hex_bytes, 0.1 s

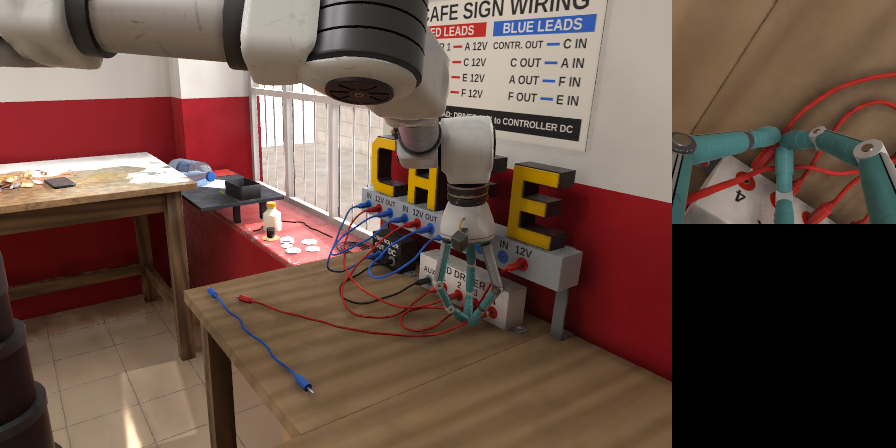R 218 405 770, 9 99 5, -63 1 78, 0, tips 0 -10 199, 1 2 199, -6 4 198. Base. Camera 433, 0 30 95, 100 0 0

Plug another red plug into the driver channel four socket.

7DD803816800800800F80800800800800800800800800800800800800
